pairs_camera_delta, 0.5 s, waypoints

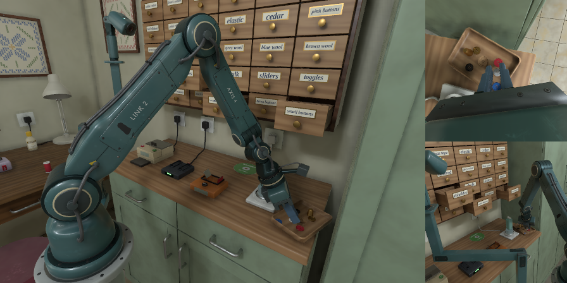R 231 211 609, 51 84 19, -19 33 -92, 16. Camera 443, 2 -94 -34

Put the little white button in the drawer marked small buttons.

position x=-4 y=-177 z=-61 rotation rx=+0.2 ry=-24.5 rz=-3.1 grip=-4
